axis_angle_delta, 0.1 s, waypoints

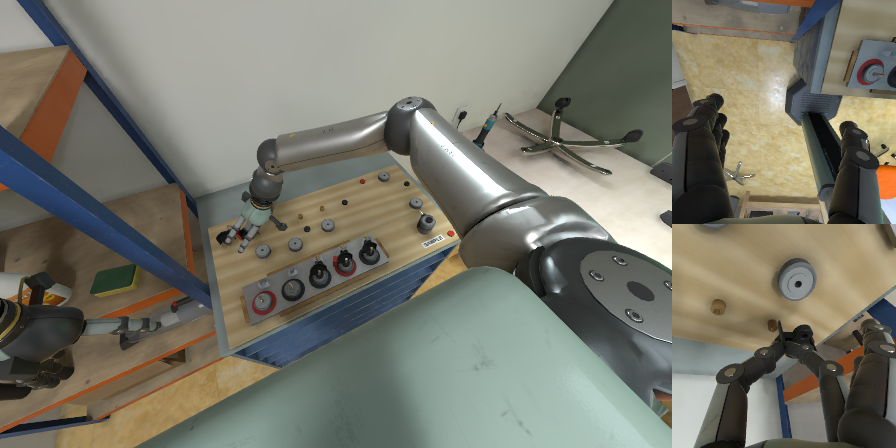R 610 26 955, 25 34 -91, -61 78 13, 0, tips 0 -8 143, 23 88 140, 0 5 146, -23 90 139. L 347 313 1105, 0 0 -100, 0 -100 0, 126, tips 0 76 145, 23 -74 147, 0 -74 147, -23 -74 147. Base. Camera 121 -30 1549, 52 -25 -81, -43 -90 0

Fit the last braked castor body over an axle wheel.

right position: -3.0 0.3 0.7; rotation: -0.33 0.91 0.24 0.3; thumb: 0.0 2.2 -1.3; index: 0.0 -0.5 0.3; middle: 0.0 -3.6 -2.6; ring: 0.0 -0.3 0.2
left position: 0.0 0.0 0.0; rotation: 0.61 -0.79 -0.03 0.1
base: 0.0 0.0 0.0
